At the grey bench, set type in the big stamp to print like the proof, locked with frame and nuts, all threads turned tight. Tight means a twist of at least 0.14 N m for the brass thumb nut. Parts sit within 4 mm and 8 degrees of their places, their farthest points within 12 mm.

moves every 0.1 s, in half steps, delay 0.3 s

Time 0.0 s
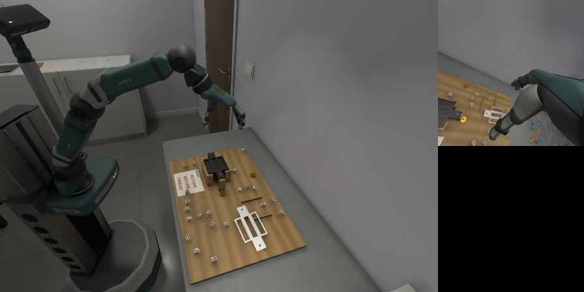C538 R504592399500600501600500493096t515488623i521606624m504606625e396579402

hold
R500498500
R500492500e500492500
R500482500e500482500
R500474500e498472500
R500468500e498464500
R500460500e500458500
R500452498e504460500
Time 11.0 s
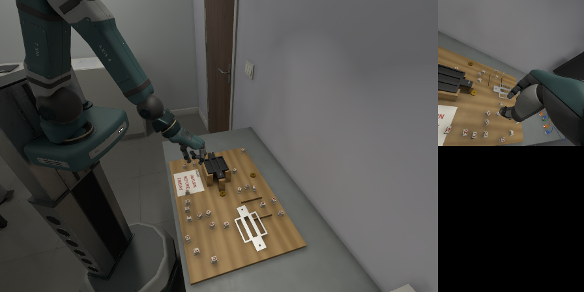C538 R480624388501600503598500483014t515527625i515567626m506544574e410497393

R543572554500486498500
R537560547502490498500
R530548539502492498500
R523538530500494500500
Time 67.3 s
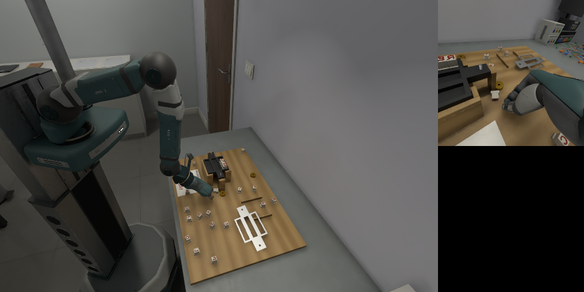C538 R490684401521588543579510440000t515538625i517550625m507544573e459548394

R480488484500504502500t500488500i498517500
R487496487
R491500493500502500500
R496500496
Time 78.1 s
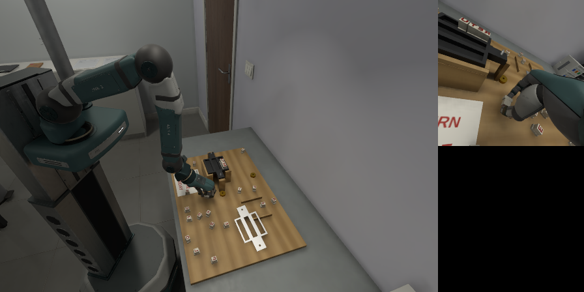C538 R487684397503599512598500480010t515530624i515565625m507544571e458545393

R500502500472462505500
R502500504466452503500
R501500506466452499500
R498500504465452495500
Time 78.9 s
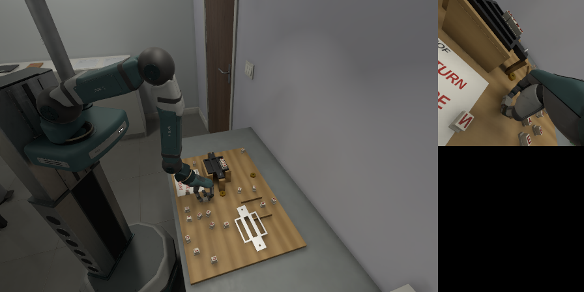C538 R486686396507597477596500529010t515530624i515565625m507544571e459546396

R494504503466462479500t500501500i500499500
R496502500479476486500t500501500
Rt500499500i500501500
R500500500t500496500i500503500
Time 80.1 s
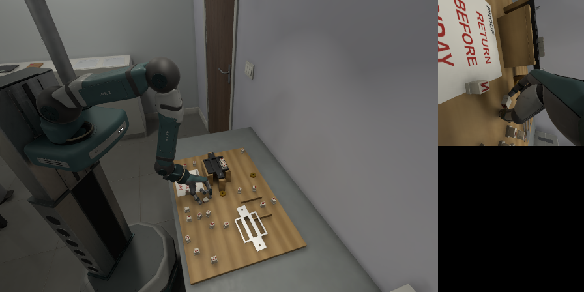C538 R486686396532584457580500560021t515522624i515572625m507544573e461552399

R503484486536546517500
R503494486538550515500
R501496486537552513500
R499496486531544507500
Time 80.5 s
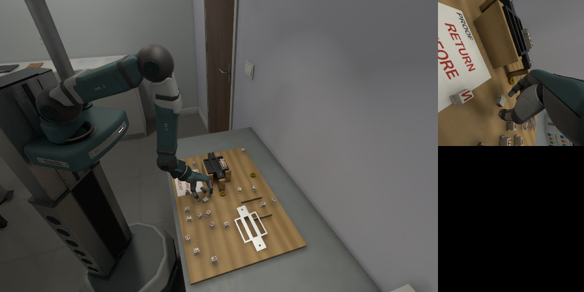C538 R486682394513594470592499539021t515522624i515572625m506544574e457543396

R499496488522534504500
R497498492516524502500
R497500494512518501500
R498500496508514499500
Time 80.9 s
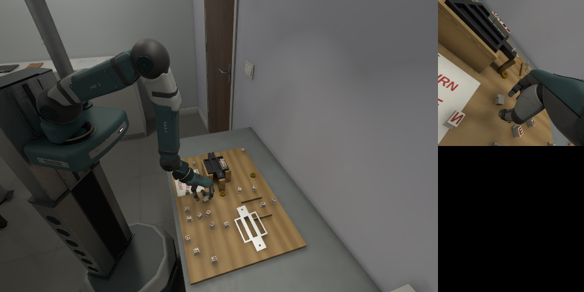C538 R485681392501599490600500507021t515522624i515572625m506544574e456540392

R500500496506510499500
hold
hold
hold
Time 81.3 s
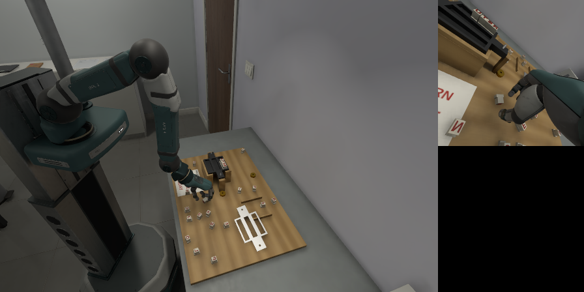C538 R485681392500600497600500496021t515522624i515572625m506544574e456540391

R500500498514518497500t501503500i500496500
R502500498526538496500
R500502498531544493500t501500500i500499500
R500502498531544491500t500501500i500499500m500500499
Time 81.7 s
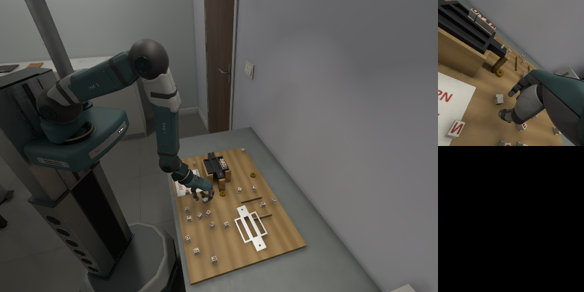C538 R485681392500600498600500494021t515522624i515572625m506544574e456540391

R500502500531542487500t500499500i500501500m500500501
R498502500533542485500t500501500i500499500m500500499
R496504498532540481500t500501500i500499500
R496506498532538479500m500500498
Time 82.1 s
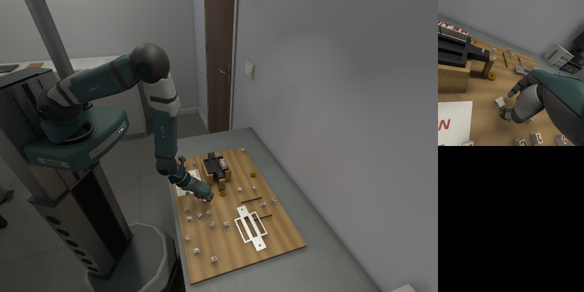C538 R486681393511597523591499459018t515524624i515570625m506544574e457543389

R496504498532536475500t500501500
R496506498530532473500i500499500m500500499
R496514500518518482500t500501500m500500499
R498520500507506493500t500499500i500501500m500500502
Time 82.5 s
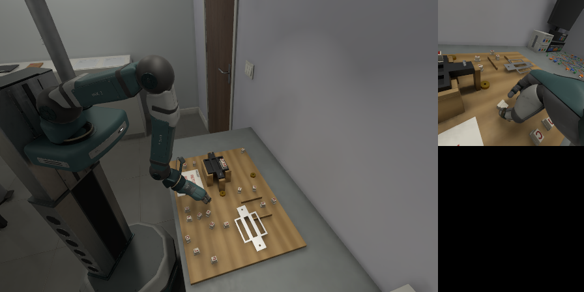C538 R486682393534586539576499435017t515524624i516569625m506544572e460551387

R500522500t500501500i500499500m500500501
R500522498t500504500i500497500m500500502
R500514498500500500500t500511500i500489500
Rt499511500i500489500
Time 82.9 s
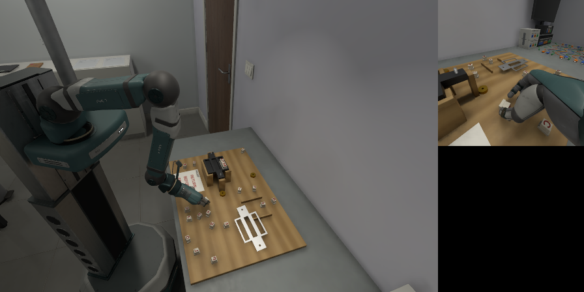C538 R486685393544579542570499429017t515525624i516569625m506544573e462560387

Rt500502500i500499500
R500502500t499502499i500500499m500500499
Rm500500498
Rt499503500i500497500
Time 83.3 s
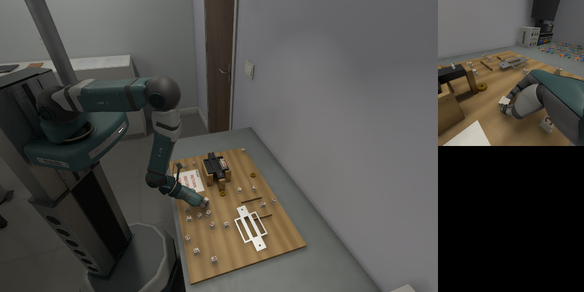C538 R486687393544579542570499429006t516532625i516561626m506544574e462561387

Rt499503500
Rm500500499
hold
hold
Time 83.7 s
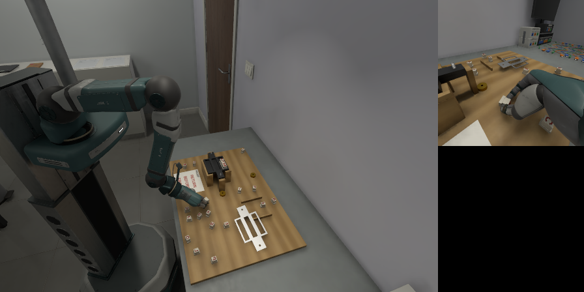C538 R486687393544579542570499429005t516532625i516562626m506544572e462562387

R504484502485486511500
R508468503470470525500
R509472505464460527500
R507486507462456526500
R507494507462452522500
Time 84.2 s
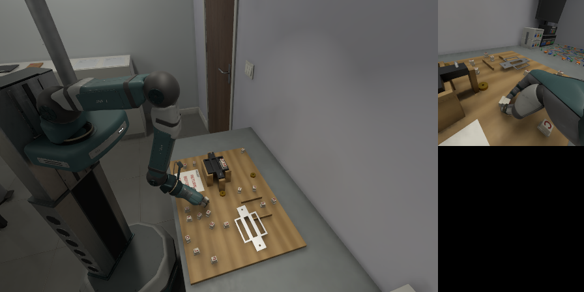C538 R486684393532587538577499437005t515533625i516562626m506544571e460553388

R507496509463450517500
R505496510463450514500
R503496510465448509500
R501498512464448505500
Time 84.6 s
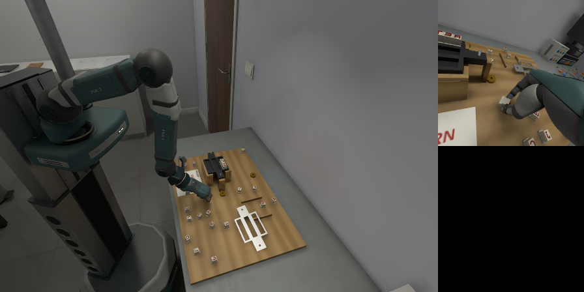C538 R486682394508598519594499467005t515533625i516562626m506544571e457544390

R501500512464448501500
R499498510464448497500
R497498510463448495500
R495500511463448491500
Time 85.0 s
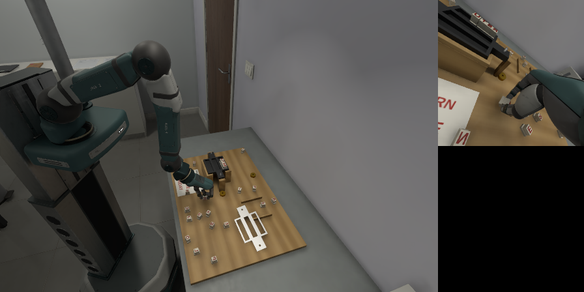C538 R487682395501600493600499505005t515533625i516562626m506544571e457541393

R495502511463450487500
R493504509462452481500
R493504507464456479500
R494502505470466481500
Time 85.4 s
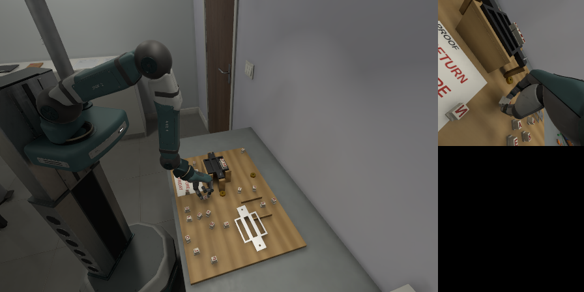C538 R486682396514594469591500542005t515533625i516562626m506544571e457543397

R494502505478476484500
R494508503485484485500
R498512502487488487500
R498514502491490491500
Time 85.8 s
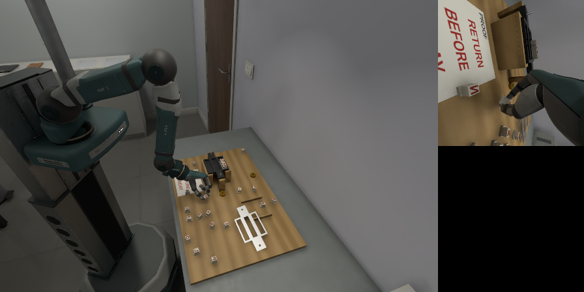C538 R486682397536582456577500564005t515533625i516562626m506544571e460549400

R498514500493494495500t501502499
R498510500t500501500i500499500
R500504500t500499500i500501500
Rt500496500i500503500
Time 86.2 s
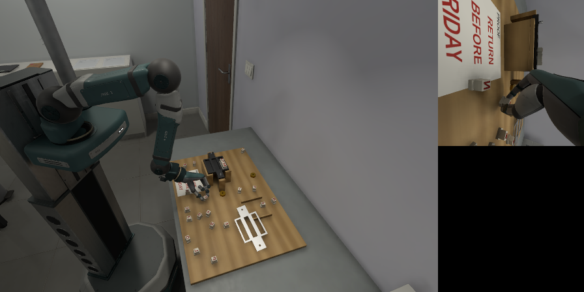C538 R486684397545576453572500569005t515533624i516562626m506544571e461555401

Rt500494500i500505500
Rt500491500i500508500m500500501
Rt500494500m500500502
hold
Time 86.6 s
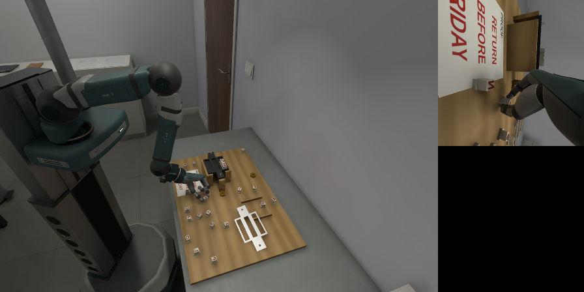C538 R486685397545575453572500569008t515531624i516563626m506544571e461556401

Ri499501500m500500502
hold
R500496498502502502500
R502480498509510509500
R504466496520520516500
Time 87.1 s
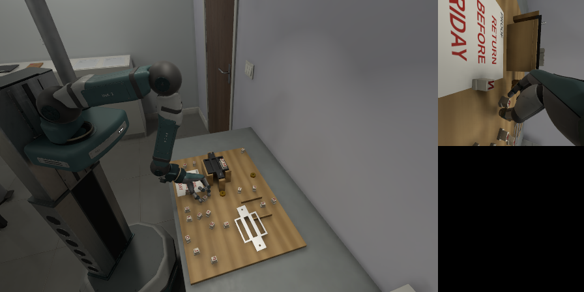C538 R486685397545576453572500569019t515524624i515570626m506544574e461556401

R503472492530530521500
R503486490534540525500
R505492487538544523500
R503494488538548519500
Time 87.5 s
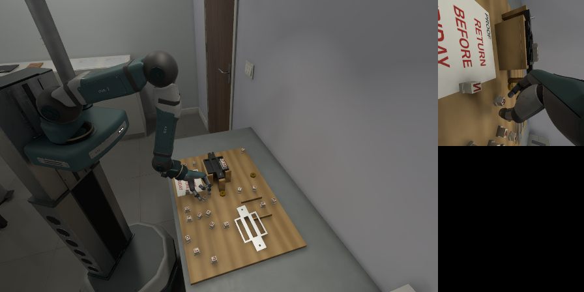C538 R486680396531585458581499559019t515524624i515570626m506544574e458546399

R501496488538550515500
R501496488535548511500
R499496488527540506500
R499498490518530502500
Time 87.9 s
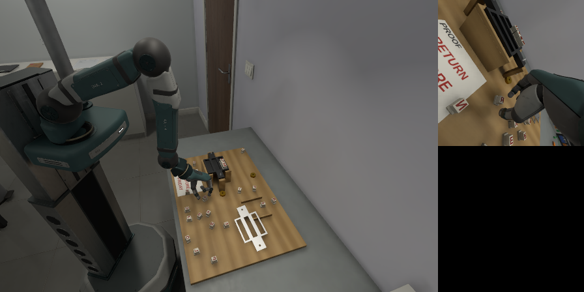C538 R485679395507597478596500528019t515524624i515570626m506544574e456539395

R499498492514522501500
R499498494510516501500
R500500496508512499500
R500500498506510499500
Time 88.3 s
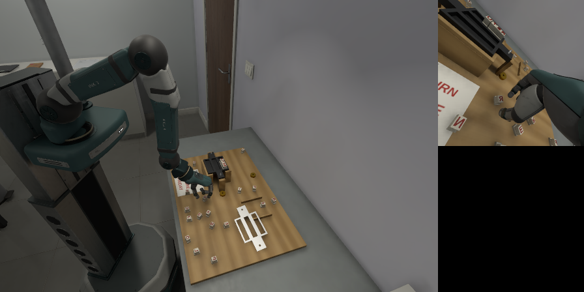C538 R485679393500600493600500504019t515524624i515570626m506544574e455538392

hold
hold
hold
R497498508486478499500t500503500i500495499
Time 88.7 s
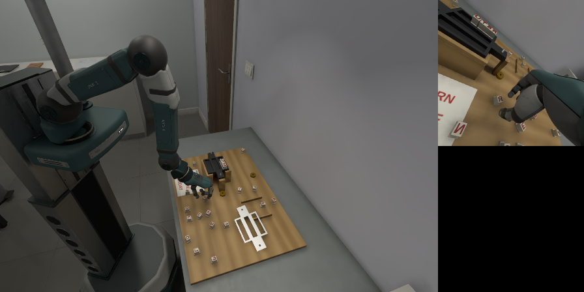C538 R485679393500600498600500497019t515524624i515570626m506544574e455538392

R496498518472456499500m500500499
R496498522467450495500m500500499
R496498522469454493500t500501500i500500501m500500501
R496500518473460492500i500501500m500500501
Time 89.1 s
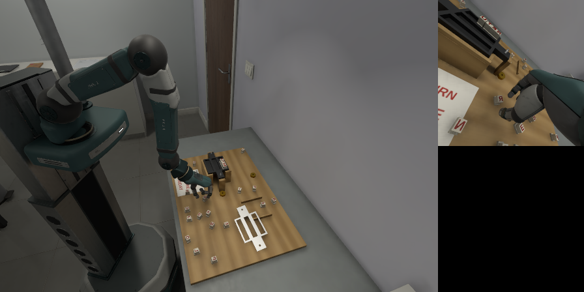C538 R485679394502599488599500512015t515525624i515567625m506544574e455538394

R497502514479470492500
R503506506489484495500
R508510499
R508508497500500500500
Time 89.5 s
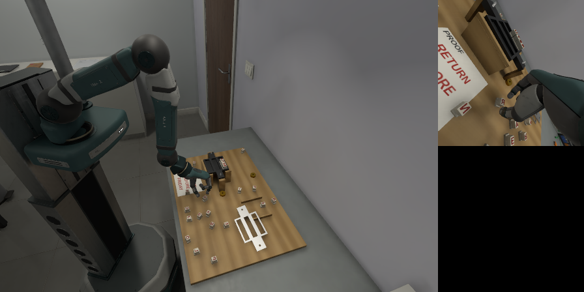C538 R484678398513595471591500541014t515526624i515567625m506543574e456539398

hold
hold
R500510500483480492500
R498520502468462481500
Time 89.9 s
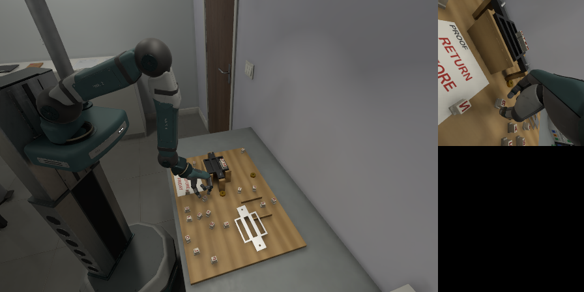C538 R486680397515594469591500542014t515526624i515567625m506544574e456541398

R496524502461456474500
R496520502461462472500t500505500i500495500
R498512500476476480500i501490500
Rt500505500
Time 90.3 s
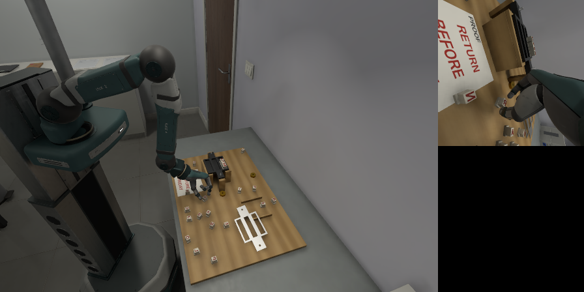C538 R486683397533584458579500561014t515526624i515567625m506544574e459549400

Rt500505500i500495500
R500500500500500500500t500502500i500499500
Rt500502499i500499499m500500499
R500500500504504502500m500500498
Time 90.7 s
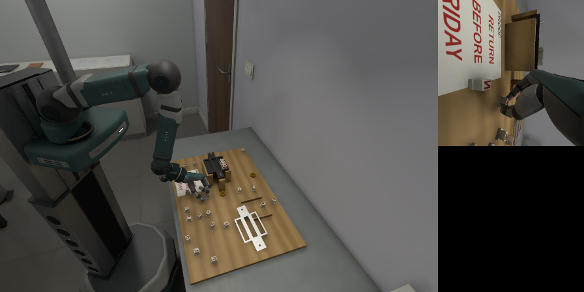C538 R486684397545576453573500569006t515531625i516560626m506544574e461554401

R502500498520520516500
R506500497537538529500m500500498
R508496497547550530500
R506496497547556526500
R506498497546558520500
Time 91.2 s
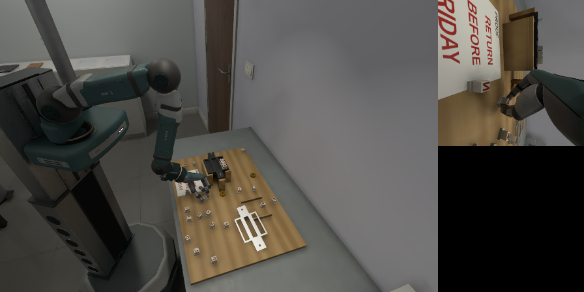C538 R486684397534583457579500562006t515531624i516560625m506544573e460550399

R504500496545560514500i500499500
R502500496545562508500t500501500
R502500496541558504500t500499500i500501500
R502498496522532502500t500497500i500503500
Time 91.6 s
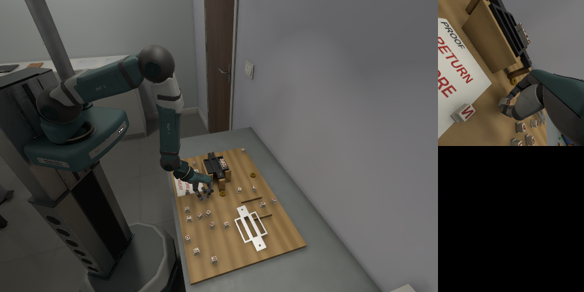C538 R486684397508597477595499530006t515531624i516560625m506544572e458544397

R500498498502504500500t500502500i500499500m500500502
Ri500498500m500500501
R500498502
Rm500500499
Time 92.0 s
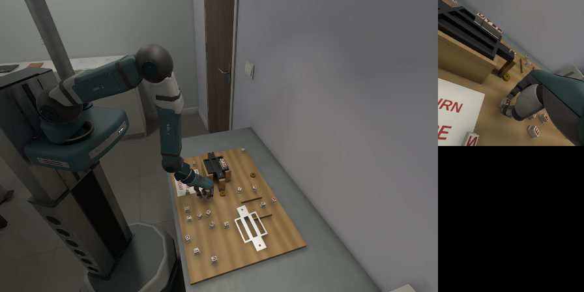C538 R486684398500600502600500494009t515529624i516562625m506544572e458543394

R500492504500498500500t500503499i500497499
R508456523500494500500m500500499
R518418546500488500500m500500499
R524402564500484500500
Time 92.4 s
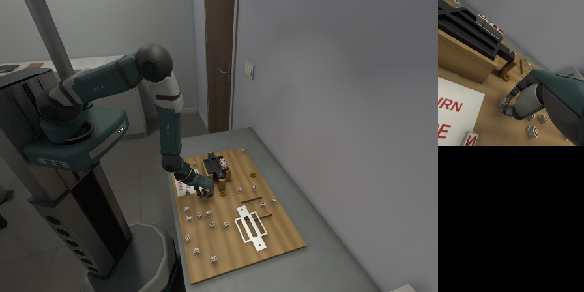C538 R486684398500600501600500496006t515531625i516561626m506544573e457543395

R527406576500482502500
R535428591502480502500
R540452603502478500500
R543470611502478500500
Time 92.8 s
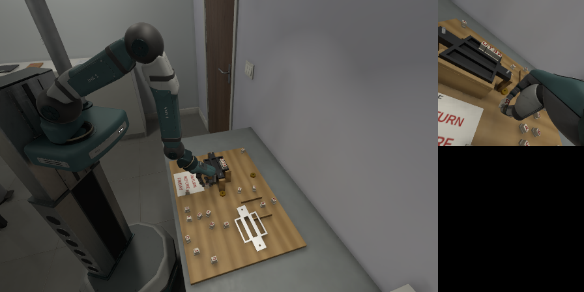C538 R490667408500600501600500505006t515531624i516560625m506544572e447526402

R541480611502480500500
R533492597502482500500
R528502580502486500500
R516516547
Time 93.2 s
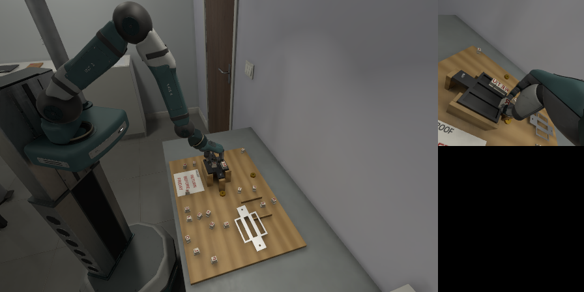C538 R499658429500600502598500521006t515531624i516560625m506544571e443522413

R506526518
R498524504
R498516500
R498508500
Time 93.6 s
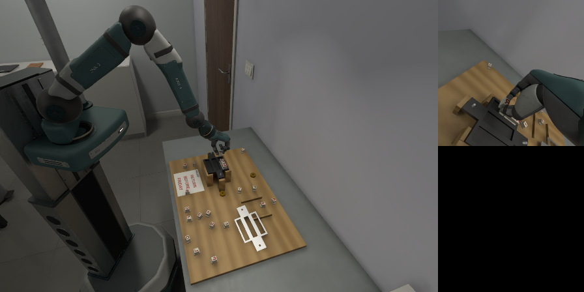C538 R504659442499600502596500528006t515531624i516560625m506544571e445527418

R500504500
hold
hold
R503502490502504502500
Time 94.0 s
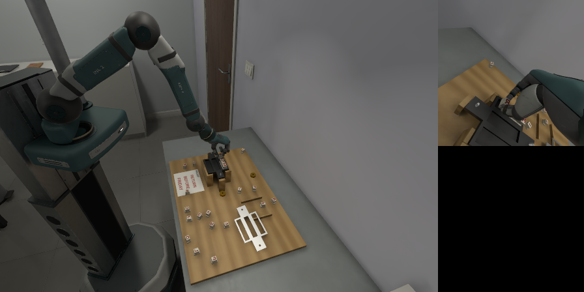C538 R504662443499600502596500528006t515531624i516560625m506544571e446528419

R504508484502510504500
R505514487
R501514494
R500510498
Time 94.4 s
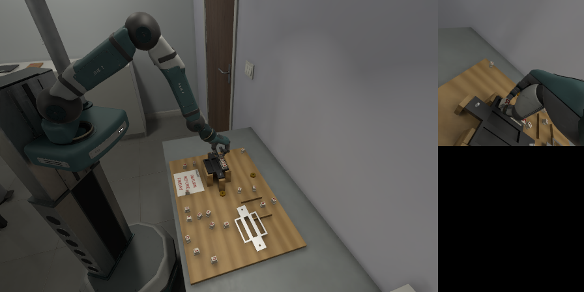C538 R504663441499600503597501526006t515531624i516560625m506544571e447529418

hold
hold
hold
R500500498
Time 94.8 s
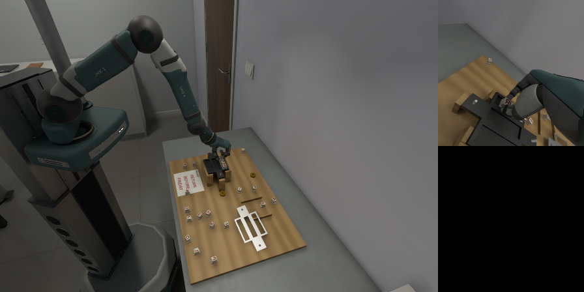C538 R504666440498600504597501524006t515531624i516560625m506544571e448531418

Rt500502500i500498500
R502502498t500501500i500499500
Rt500499500i500501500
R500500500t500498500i500501500
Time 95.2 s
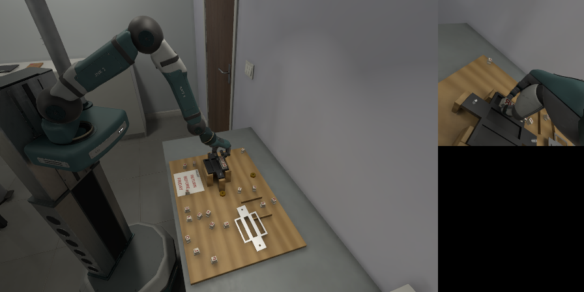C538 R504666440498600504597501524006t515531624i516560625m506544571e448531418

hold
hold
Rt500501500i500502500
Rm500500501
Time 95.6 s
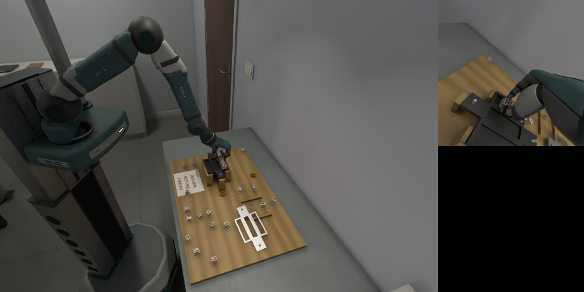C538 R504666440498600504597501524008t514529624i516561626m506544571e448531418

R500494500m500500502
R500480500
R485472487t500496500i499505500m500500502
R452474458496500498500
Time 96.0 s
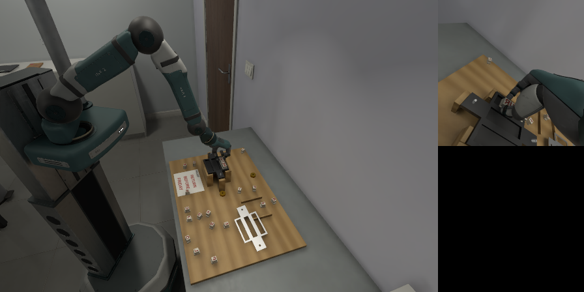C538 R504665440498600504597501524008t515530624i516563626m507544572e448531418

R421484433492498497500
R409502424490498497500
R408520422490500499500
R415538426490500499500t501500500
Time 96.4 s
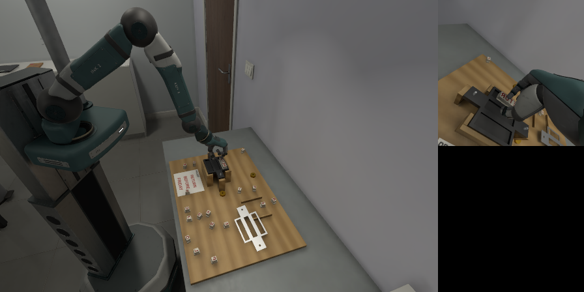C538 R496660432499600501597500525014t514527624i515567626m507544574e444524414

R419550427492502497500
R423558433492504497500
R432558442492504499500
R445550451
